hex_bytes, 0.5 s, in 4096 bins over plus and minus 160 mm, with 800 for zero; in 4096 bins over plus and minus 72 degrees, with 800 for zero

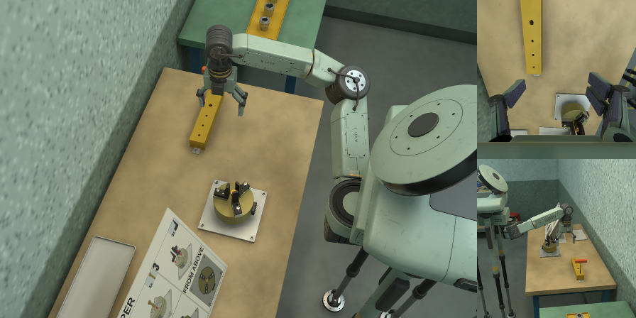R -31 1162 923, 2 100 -3, 98 -2 -19, 104. Base. Camera 1351, 1 84 54, 100 -1 0

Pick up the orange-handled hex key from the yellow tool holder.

D665FD8367F97F684D21B800800800
